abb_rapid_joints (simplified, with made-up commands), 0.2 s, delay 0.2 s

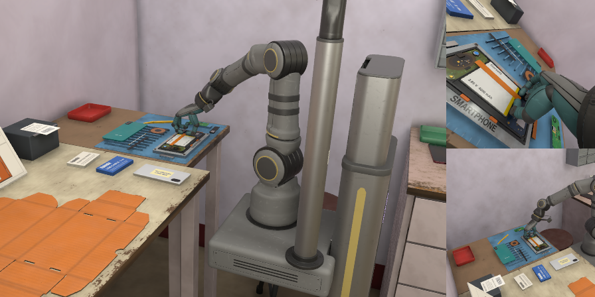R joints 17 -4 -22 124 42 37 -68, 405 -171 13, 4 4 -100, 100 0 4, 4, tips 15 28 90, 15 52 92, 5 37 62. Torso joints 340. Base. Camera -214 1134 581, 32 -86 -39, -93 -36 3
MoveAbsJ [17.1,-4.3,-21.7,124.2,42.2,36.6,-68.1], v10, fine, tool0;
g_MoveTo 3.6;
Set_thumb [15.2,28.0,89.9];
Set_index [14.9,51.8,91.6];
Set_middle [5.5,36.5,62.4];
Set_torso [340.0];
Set_base [0.0,0.0,0.0];

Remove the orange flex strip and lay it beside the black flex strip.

MoveAbsJ [17.1,-4.1,-21.7,124.2,42.4,36.4,-68.3], v10, fine, tool0;
g_MoveTo 0.0;
Set_thumb [15.2,32.2,88.2];
Set_index [16.2,45.0,89.6];
Set_middle [5.5,36.6,59.4];
Set_base [0.1,-0.2,0.0];
